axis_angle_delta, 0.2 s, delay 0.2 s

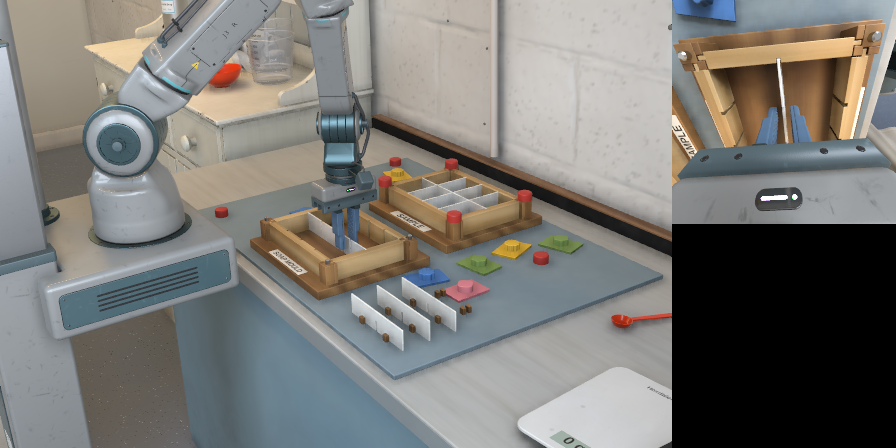R 431 -27 55, 0 0 -100, -100 1 0, 17. Base. Camera -344 -1343 742, 46 80 -39, 85 -52 -5

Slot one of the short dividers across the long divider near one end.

position: 0.0 -2.9 5.1; rotation: -0.48 -0.28 -0.83 0.1
